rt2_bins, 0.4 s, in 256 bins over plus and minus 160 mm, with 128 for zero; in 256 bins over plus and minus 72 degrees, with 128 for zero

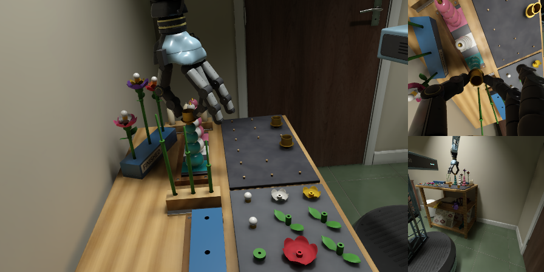R 156 802 983, -4 -4 -100, -72 -70 5, 28, tips 0 -26 175, 30 96 176, 0 25 178, -30 95 176. Base. Camera -502 951 1252, 86 -24 -46, -31 -94 -10

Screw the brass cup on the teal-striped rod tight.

0 132 115 140 128 128 135 180 128 121 128 128 143 119 128 135 128 128 145 118 128 128 128
